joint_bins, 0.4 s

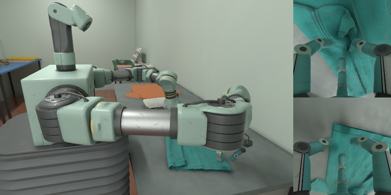R joints 94 28 -97 78 -118 103 49, 585 -167 46, 0 0 -100, -86 51 0, 38, tips 0 -28 146, 23 13 146, -23 13 146. L joints 86 34 -84 113 -142 113 34, 503 129 53, 24 1 -97, 96 -14 23, 46, tips 0 31 147, 27 -16 147, -27 -15 147. Torso joints 259. Base. Camera 153 -646 473, 22 92 -32, 97 -23 2

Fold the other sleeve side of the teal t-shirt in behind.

122 130 134 126 121 131 182 68 128 129 128 129 128 128 128 128 128 126 131 121 148 105 121 137 82 128 128 128 128 128 128 128 128 128 128 128 128 128
